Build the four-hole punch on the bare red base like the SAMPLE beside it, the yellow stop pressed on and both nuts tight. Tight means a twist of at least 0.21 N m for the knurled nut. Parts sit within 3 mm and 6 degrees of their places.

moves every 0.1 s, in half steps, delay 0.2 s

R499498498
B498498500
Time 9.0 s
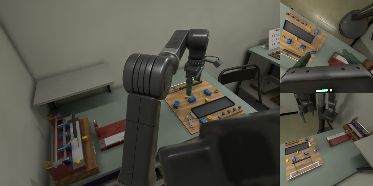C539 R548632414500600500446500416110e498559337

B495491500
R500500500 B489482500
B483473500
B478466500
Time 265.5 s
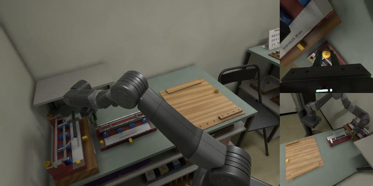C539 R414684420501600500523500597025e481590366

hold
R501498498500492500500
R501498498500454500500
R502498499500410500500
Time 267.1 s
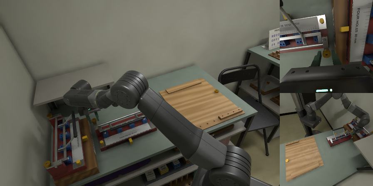C539 R414684420500600500409500458033e482590366

R502500499500386500500
R502498501500386500500
R502498501501386498500
R502498499501384498500
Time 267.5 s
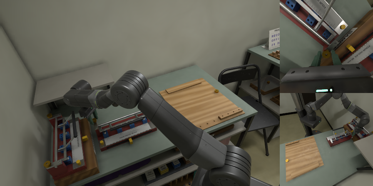C539 R414684420500600500471500404033e482590366

R502498499500384500500
R502498499498386499500
R502498499500386500500
R500498500500386500500
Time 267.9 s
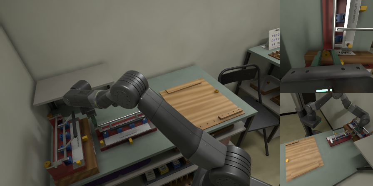C539 R414684420500600501553500415033e482590366

R501498498500386500500
R502498499500386500500
R502498499500386500500
R502498501500394500500
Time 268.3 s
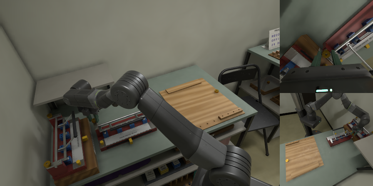C539 R414684420500600500599500483033e481590366

R502498501500432500500
R502498499500474500500
hold
hold
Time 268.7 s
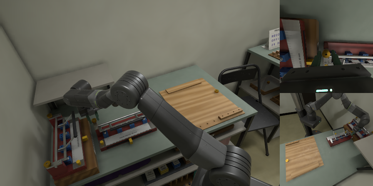C539 R414684420500600500585500553033e482590366

R500498500500500500467
hold
hold
hold
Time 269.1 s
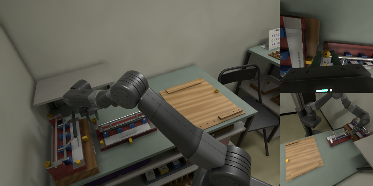C539 R414684420500600500585499553033e482590366

hold
hold
R502498499500508500500
R502498499500546500500
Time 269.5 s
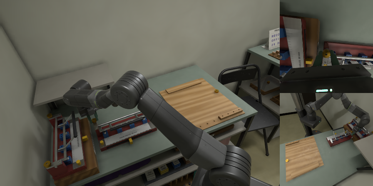C539 R414684420500600500585499553025e481590366

R502498499500584500500
R502498499500604500500
R502498499502608501500
R502498499502608501500
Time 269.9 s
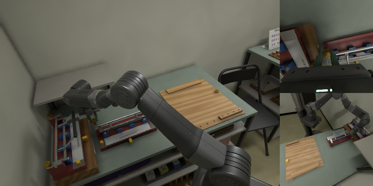C539 R414684420500600500599500515025e481590366

R502498499500608500500
R502498499500608500500
R502498499502608501500
R502498499502608501500
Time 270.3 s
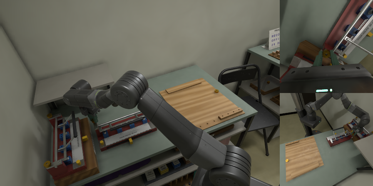C539 R414684420500600500579500439025e481590366

R502498499502608501500
R502500499502608501500
R502500499502608501500
R502500499502608501500
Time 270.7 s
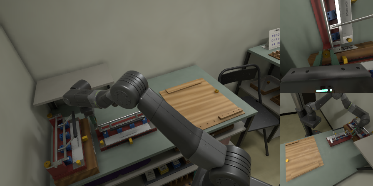C539 R414684420501600500512500401025e481590366

R502500499502608501500
R502500499502608501500
R502500499502608501500
R502500499500608500500
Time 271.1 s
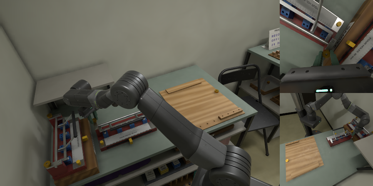C539 R414684420500600500437500422025e481590366

R502500499500608500500
R502500499500610500500
R502500499500604500500
R502500499500572500500
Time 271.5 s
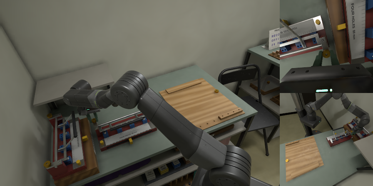C539 R414684420500600500400500491025e481590366

R502500499500538500500
R502500499500522500500
R502500499500520500500
R502500499502520501500
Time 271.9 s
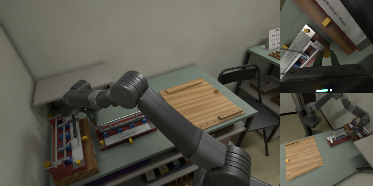C539 R414684420500600500407500536025e481590366

R502500499502522501500
R502500499500534500500
R504500499500548500500
R504500499500556500500
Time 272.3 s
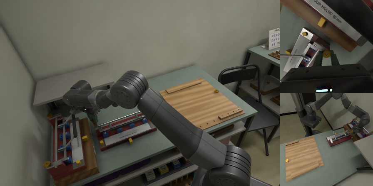C539 R414684420500600500414500551025e481590366

R504500499500556500500
R502500499500544500500
R502500499500530500500
R502500499500522500500
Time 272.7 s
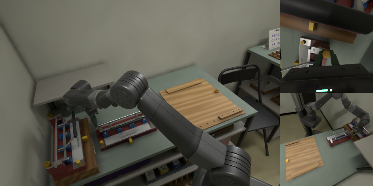C539 R414684420500600500439500580025e482590366

R502498499500494500500
R502498499500488500500
hold
hold
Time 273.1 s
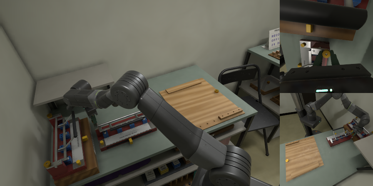C539 R414684420500600500444500583025e482590366

hold
R502498499500498500511
hold
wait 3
R500498500
